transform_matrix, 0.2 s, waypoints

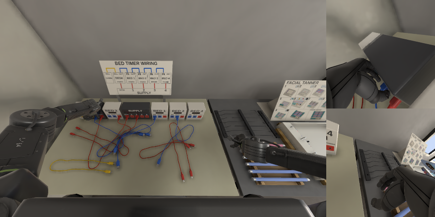R 359 -379 133, 10 10 -99, 71 -71 0, 27, tips 13 19 104, 17 59 105, 3 59 105, -11 59 102, -23 62 91. L 587 495 60, 14 -3 -99, -18 -98 0, 30, tips 12 -19 104, 18 -62 105, 4 -60 106, -10 -59 102, -23 -61 91. Base. Head 0 50. Camera 130 0 705, 64 0 -77, 0 -100 0
right matrix: 0.700 0.707 0.100 0.359 0.701 -0.707 0.095 -0.379 0.138 0.004 -0.990 0.133; gripper: 0.027; thumb: 0.013 0.019 0.104; index: 0.017 0.059 0.105; middle: 0.003 0.059 0.105; ring: -0.011 0.059 0.102; little: -0.023 0.062 0.091
left matrix: 0.975 -0.176 0.138 0.587 -0.173 -0.984 -0.029 0.495 0.141 0.005 -0.990 0.060; gripper: 0.030; thumb: 0.012 -0.019 0.104; index: 0.018 -0.062 0.105; middle: 0.004 -0.060 0.106; ring: -0.010 -0.059 0.102; little: -0.023 -0.061 0.091
base: 0.000 0.000 0.000
head: 0.001 0.878

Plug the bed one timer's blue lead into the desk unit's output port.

right matrix: 0.700 0.707 0.100 0.359 0.701 -0.707 0.096 -0.380 0.138 0.003 -0.990 0.133; gripper: 0.028; thumb: 0.013 0.020 0.104; index: 0.017 0.060 0.106; middle: 0.003 0.060 0.105; little: -0.023 0.061 0.092
left matrix: 0.935 -0.342 0.097 0.576 -0.330 -0.935 -0.128 0.485 0.134 0.087 -0.987 0.084; gripper: 0.029; thumb: 0.012 -0.020 0.104; index: 0.018 -0.062 0.106
head: 0.000 0.878
